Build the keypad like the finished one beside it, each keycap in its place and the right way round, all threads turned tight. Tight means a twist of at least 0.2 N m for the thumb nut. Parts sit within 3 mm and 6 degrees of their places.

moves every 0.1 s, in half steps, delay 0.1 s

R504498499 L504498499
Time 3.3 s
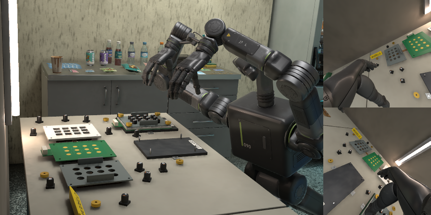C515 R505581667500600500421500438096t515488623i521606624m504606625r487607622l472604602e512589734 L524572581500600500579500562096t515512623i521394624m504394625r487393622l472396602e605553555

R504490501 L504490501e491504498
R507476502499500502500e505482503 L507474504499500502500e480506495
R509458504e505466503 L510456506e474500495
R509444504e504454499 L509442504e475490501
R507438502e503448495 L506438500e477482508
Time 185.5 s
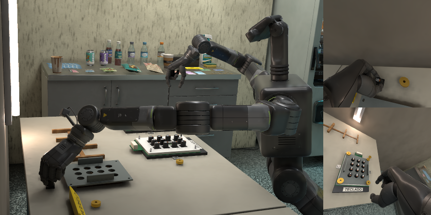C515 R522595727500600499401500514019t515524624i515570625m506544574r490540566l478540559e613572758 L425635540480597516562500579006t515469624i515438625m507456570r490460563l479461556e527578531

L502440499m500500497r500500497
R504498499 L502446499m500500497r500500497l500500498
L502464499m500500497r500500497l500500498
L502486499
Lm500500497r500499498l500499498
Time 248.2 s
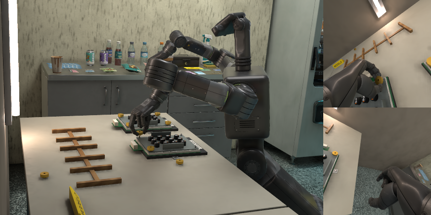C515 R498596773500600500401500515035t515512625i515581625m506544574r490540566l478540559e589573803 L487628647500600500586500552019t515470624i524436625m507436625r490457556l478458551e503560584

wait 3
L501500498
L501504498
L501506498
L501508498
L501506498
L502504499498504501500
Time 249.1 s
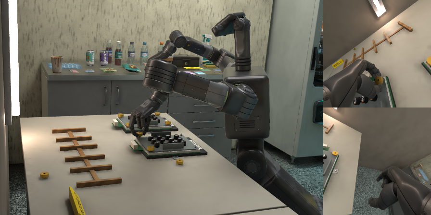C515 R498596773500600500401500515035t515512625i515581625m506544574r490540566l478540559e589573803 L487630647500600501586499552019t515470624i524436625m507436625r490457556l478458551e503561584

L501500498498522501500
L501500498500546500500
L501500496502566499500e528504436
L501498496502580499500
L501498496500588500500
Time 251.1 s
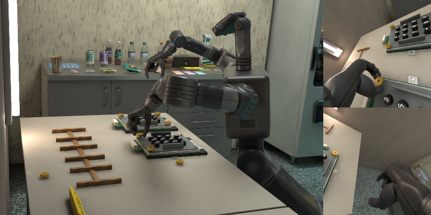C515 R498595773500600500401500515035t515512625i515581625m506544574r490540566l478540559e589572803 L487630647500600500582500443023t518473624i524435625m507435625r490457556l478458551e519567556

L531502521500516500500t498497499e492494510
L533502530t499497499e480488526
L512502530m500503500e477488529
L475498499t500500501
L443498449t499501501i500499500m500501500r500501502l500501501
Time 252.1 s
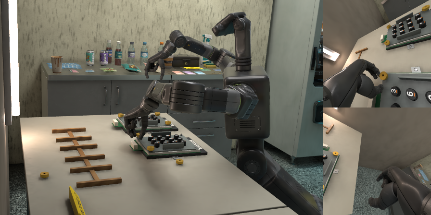C515 R498595773500600500401500515035t515512625i515581625m506544574r490540566l478540559e589572803 L487630645500600501579501438024t514471624i524430626m507434626r490459561l479461556e522568553

L527500559499502498500i500505499r500500502
L481498507m500504499r500500502l500500502
L445496449r500500502
L448498423r500500502l501500502
L479500437
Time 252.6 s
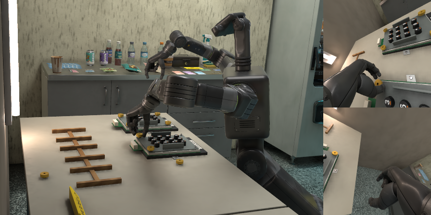C515 R498595773500600500401500515035t515512625i515581625m506544574r490540566l478540559e589573803 L483630645500600500578500438025t518475625i524435625m506435626r490459564l478461558e522568553

L523500492t496496499r500501501
L557500551t499499499r500501501e470482533
L555498574r500501501e451472555
L528500559
L483500507
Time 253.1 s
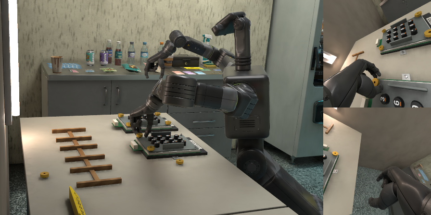C515 R498596773500600500401500515035t515512625i515581625m506544574r490540566l478540559e589572803 L491631652500600500578500437022t515471624i524435625m506434626r490460566l479461559e517565559

L445498449
L448498423
L476498436t495498500
L523500492t497496500
L557498551t500499500e470486533
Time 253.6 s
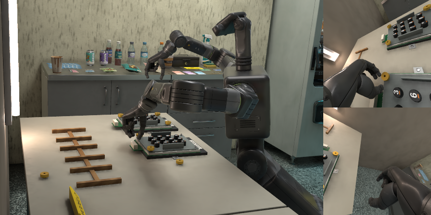C515 R498595773500600500401500515035t515512625i515581625m506544574r490540566l478540559e589572803 L484631642501600501578500438022t515472624i524435625m506435626r490460566l479461559e524568551

L555498574e451474555
L527500559e457482549
L484498509e491496511
L445498449e529516463
L448498423e548516448
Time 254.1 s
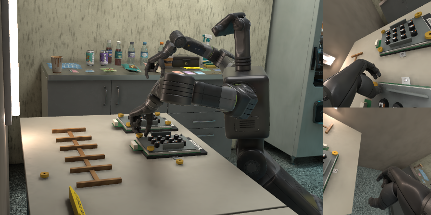C515 R498595774500600500401500515035t515512625i515581625m506544574r490540566l478540559e589572803 L486631649501600500578499437024t520474625i524435625m506435626r490460566l479461559e519566557

L478500435
L523498492t496496499
L557498551t499499500
L555498572
L526500557
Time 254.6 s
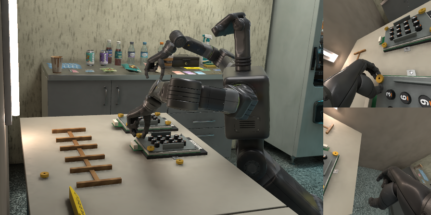C515 R498596773500600500401500515035t515512625i515581625m506544574r490540566l478540559e589573803 L490631649500600500578500438024t515472624i524434625m506431627r490460566l479461559e519566557

L481500507
L445498451e528510467
L448500425e548510448
L477498438e542512455
L523500492t497496499e511504487
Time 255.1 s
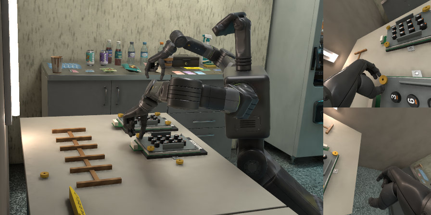C515 R498595773500600500401500515035t515512625i515581625m506544574r490540566l478540559e589572803 L483631642500600501578500438023t515473625i524435625m506435626r490460566l479461559e523568552

L559500548e471490531
L555498572t500499500e451480555
L527498559e457484549
L484498509e491498511
L445498449e530510465
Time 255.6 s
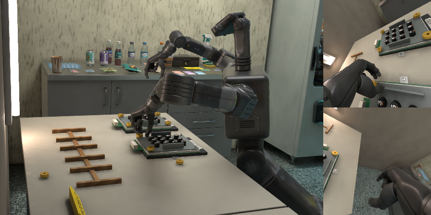C515 R498596774500600500401500515035t515512625i515581625m506544574r490540566l478540559e589573803 L489631652500600500578500437022t515471624i524435625m506435626r490460566l479461559e517565559

L448500423
L476498436
L522500490t497496499
L557498551
L555498574
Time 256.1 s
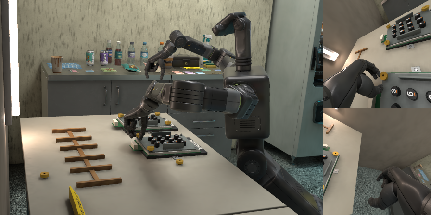C515 R498595773500600500401500515035t515512625i515581625m506544574r490540566l478540559e589572803 L487631645500600501578500438024t515471624i524430626m506435626r490460566l479461559e522567553

L529500561e456484551
L483500507e492492510
L445498449
L446498424
L476498436
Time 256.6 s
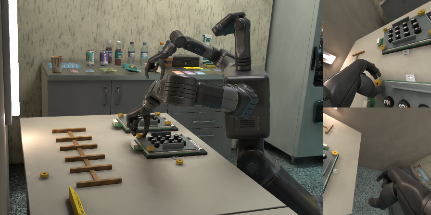C515 R498595773500600500401500515035t515512625i515581625m506544574r490540566l478540559e589572803 L483631645500600500578500438025t517475625i524435625m506435626r490460566l479461559e521567554

L523500492
L559498550
L555498572e451480555
L527500559e457482549
L481498507e491494513
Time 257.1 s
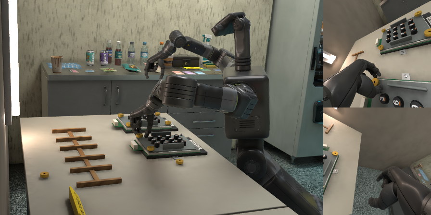C515 R498596773500600500401500515035t515512625i515581625m506544574r490540566l478540559e589572803 L490631652500600500578500437022t515471624i524435625m506434626r490460566l479461559e517565559

L445498449e529508469
L448498425
L477498438
L523498492
L559498550
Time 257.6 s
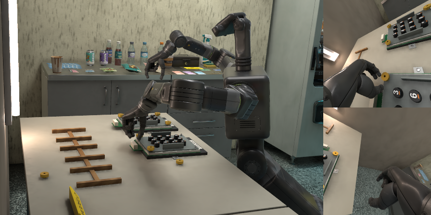C515 R498595773500600500401500515035t515512625i515581625m506544574r490540566l478540559e589573803 L484631642501600501578500438022t515472624i524435625m506435626r490460566l479461559e524568552

L557498572
L526500557
L481500507
L445498449e529508469
L448498425e548510448
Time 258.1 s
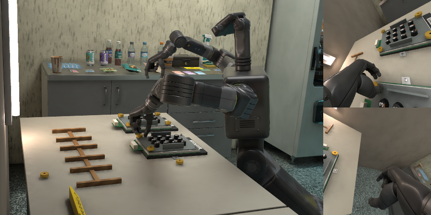C515 R498596774500600500401500515035t515512625i515581625m506544574r490540566l478540559e589572803 L486631649501600500578499437024t520474625i524435625m506435626r490460566l479461559e519566557

L477498438
L515500488
L538498541
L537498558
L525500539
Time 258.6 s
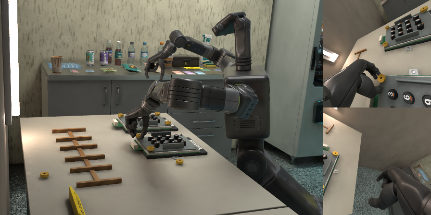C515 R498596773500600500401500515035t515512625i515581625m506544574r490540566l478540559e589572803 L488631648500600500578500437023t515472624i524434625m506434626r490460566l479461559e519566556

L509498510i500501500
hold
hold
L516498504t500502500i500499500m500499499
L524498512
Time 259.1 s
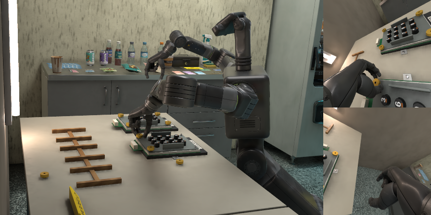C515 R498595773500600500401500515035t515512625i515581625m506544574r490540566l478540559e589572803 L489631650500600500578500438023t515472624i524435625m506433626r490460566l479461559e518566557

L513498517
L486498510i500499500
L455498473e515502486
L440500433e543510451
L462498430e548512448
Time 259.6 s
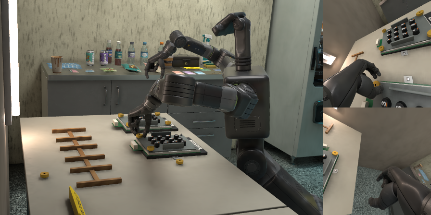C515 R498596774500600500401500515035t515512625i515581625m506544574r490540566l478540559e589573803 L485631647501600500578499437029t519478625i524433625m506433625r490460566l479461559e520566555

L499498459t496495499
L545500519
L562498566t500499500
L542498571500500500500
L505498540i500503500
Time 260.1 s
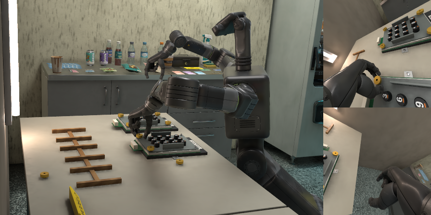C515 R498596773500600500401500515035t515512625i515581625m506544574r490540566l478540559e589572803 L491631651500600500578500437026t515473624i524432625m506432625r490460566l479461559e517566558

L461498478i500501500e513498486
L442498431
L463498427
L497498459
L544498523
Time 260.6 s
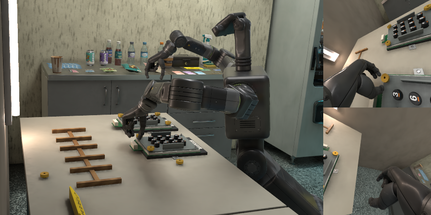C515 R498595773500600500401500515035t515512625i515581625m506544574r490540566l478540559e589573803 L483631642500600501578500438025t515474624i524434625m506433625r490460566l479461559e524568551

L562498568
L544498571e451476557
L506500538m500502500e472484535
L458498476
L440500431
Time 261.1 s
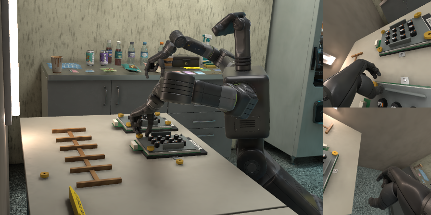C515 R498596774500600500401500515035t515512625i515581625m506544574r490540566l478540559e589572803 L487631651500600500578500438025t515473624i524433625m506433625r490460566l479461559e517565558

L462498430
L497498457t491496499
L543498521
L564496566t500499500e459478547
L544498569t501500500
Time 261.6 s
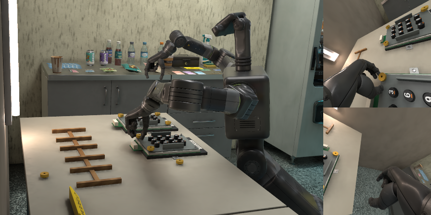C515 R498595773500600500401500515035t515512625i515581625m506544574r490540566l478540559e589572803 L488631647500600501578500438027t514473624i524431626m506430626r490460566l479461559e520566555

L504500538
L459498478
L440498431
L463498427
L495498458t495495499
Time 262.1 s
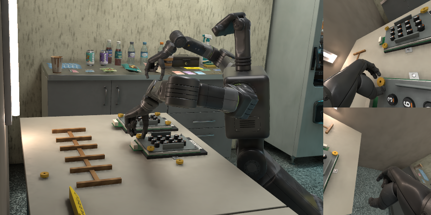C515 R498595773500600500401500515035t515512625i515581625m506544574r490540566l478540559e589572803 L482631643500600501578500438027t516475624i524433625m506433625r490460566l479461559e523568552

L522500506
L527498538e476486525
L520498536e475484530
L511498518
hold
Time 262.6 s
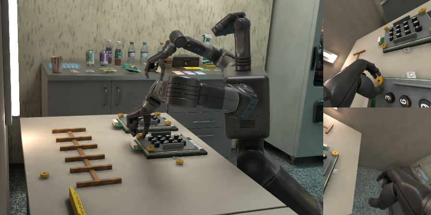C515 R498596773500600500401500515035t515512625i515581625m506544574r490540566l478540559e589573803 L487631647500600500578500438026t514474624i524433625m506433625r490460566l479461559e520566555

Lt501500500
hold
Lt501501500i500505500m500505500
hold
Li500505500m500505500
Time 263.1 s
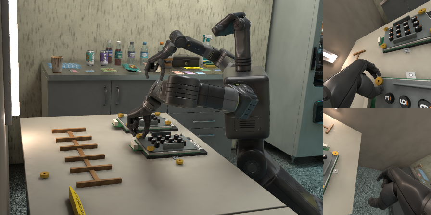C515 R498595773500600500401500515035t515512625i515581625m506544574r490540566l478540559e589573803 L487631647500600500578500438023t515474624i524436626m506436626r490460566l479461559e520566555

Li500501500m500505500
Lt500493499i499504499m500503499
Lt502480494i498510496m500509495r500499498l500500498
L502500499500510500500t503468488i497516494m499514492r500500497
L502498499500530500500t504467487i498517493m499516492r500500497l501500497
L502498499500544500500i498517494r500500497
L502498499501550502500i497518493r500500497l501499498
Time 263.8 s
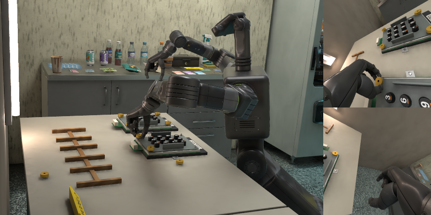C515 R498595773500600500401500515035t515512625i515581625m506544574r490540566l478540559e589573803 L486631647500600500570500429017t516471624i524438625m506440624r490460563l479461557e521567554

L504498499501550502500r500500497l500500498
L504498499502550499500t500468487m500513494r500500497l500500498
L506498498500552500500
L506498500500552500500r500499497l500499498e492510502
L506498500500542500500
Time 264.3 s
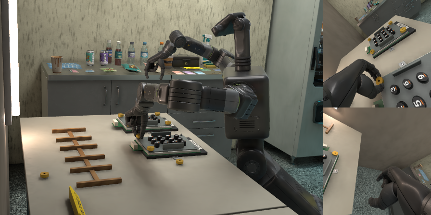C515 R498596773500600500401500515035t515512625i515581625m506544574r490540566l478540559e589573803 L486631647500600500534500406017t519471624i522437625m506441624r490460559l479460554e522569553

Lt498468487l500499498
L506498498500508500500
Lt496468486i499520492m499512494r499499499l500499499
hold
L506498500500504500500
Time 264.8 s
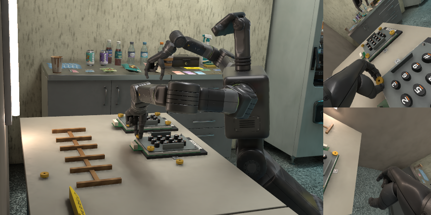C515 R498596773500600500401500515035t515512625i515581625m506544574r490540566l478540559e589572803 L486631647500600501520501402016t519471624i524438625m506441624r490459556l478459551e521570553

L506498498500520500500t496469487i496517493r500498499
L506498500500538500500
L506498500500550500500
L506498498500554500500e477514521
L506498498498552501500
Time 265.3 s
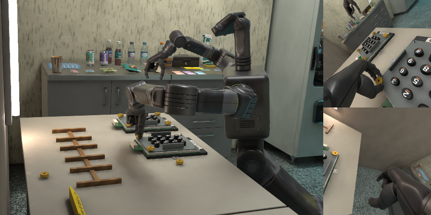C515 R498596773500600500401500515035t515512625i515581625m506544574r490540566l478540559e589573803 L486631647500600501496501400016t518470624i524438625m505441625r490457556l478458551e518573555

L506498498498550501500
L506498498499534498500t494470487i496519493
L508498498499516498500
L508498498
hold
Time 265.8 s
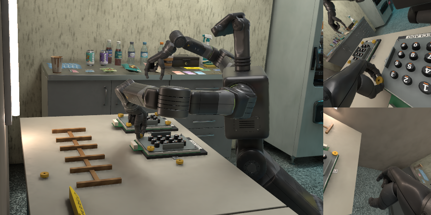C515 R498596773500600500401500515035t515512625i515581625m506544574r490540566l478540559e589573803 L486631647500600501469501405016t519470624i523437626m505442624r490457556l478458551e515575559

Lt492469487m501511495
L508498498498510501500
L508498498498526501500
L508498498498538499500t491470486
L507498496499544498500e477502529
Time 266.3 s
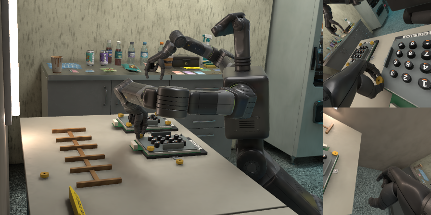C515 R498596773500600500401500515035t515512625i515581625m506544574r490540566l478540559e589573803 L486631647500600501457501410016t519470624i523437626m505442625r490457556l478458551e513576561

L507498496499536498500
L509498495t490469486m500510495
L509498495498508501500
hold
Lt489470486i498521492
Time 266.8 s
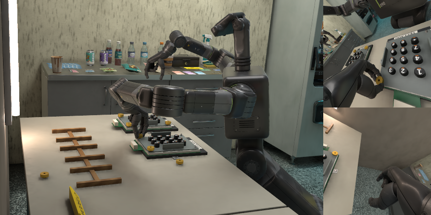C515 R498596773500600500401500515035t515512625i515581625m506544574r490540566l478540559e589573803 L486631647500600501445501417016t518470624i523437626m505442625r490457556l478458551e511575564

Lt496478492i498516494m501508496
Lt496492498i499505499m501503499
L507496496t500501500i499499500m500499500
L507496496t500501500i499498500
Lt499501500i499498500m500498500
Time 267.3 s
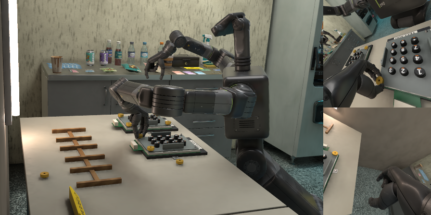C515 R498596773500600500401500515035t515512625i515581625m506544574r490540566l478540559e589573803 L486631647500600501444501417019t519472624i524436626m504441625r490457556l478458551e511575564

Lt499501500i499497500m500497500
Lt499504500i499495500m500493500r500501501l500501501
Lt498507500i500494500m501489500r500501502l500501504
L501494498t497505500m502490500r500502506l500501503
L501470498t497501500m502495500r500501504l501501506
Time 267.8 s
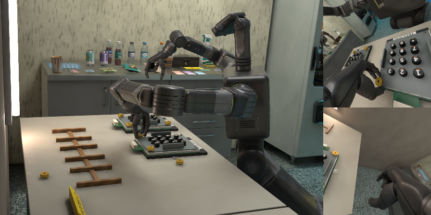C515 R498595773500600500401500515035t515512625i515581625m506544574r490540566l478540559e589573803 L487631647500600501444501417035t517479624i523429626m505429625r490458558l478460554e511575564

L498446494500496500500m501500500r500501507l501501504
L482452474500474500500i500500499r500501505l501501504
L463478448498448501500r500501503e539492454
L440496419500420500500r500500502e561496434
L425498398500398500500r500500501e575498426
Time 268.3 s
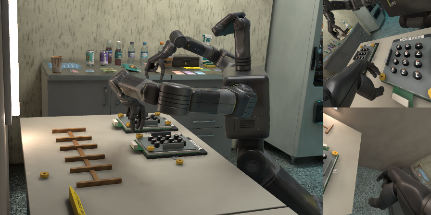C515 R498595773500600500401500515035t515512625i515581625m506544574r490540566l478540559e589572803 L480623638500600500472500404034t515478624i523429625m506429625r490460565l479461559e518573556

L416500390500388500500e577500431
L416498390500386500500e568502444
L414496391499386502500e557500459
L416498390499386502500e543496474
L414498391499386502500
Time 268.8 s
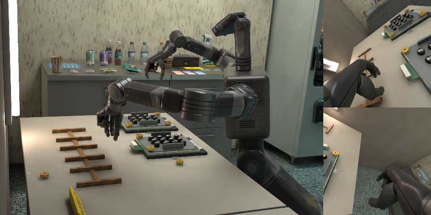C515 R498595773500600500401500515035t515512625i515581625m506544574r490540566l478540559e589573803 L459623611500600500564500423034t515478624i523429625m506429625r490460566l479461559e533573543

L414498391498386501500
L414496391498384501500
L414496391498386501500e473478522
L412498391499386502500e452472538
L412496391496386501500
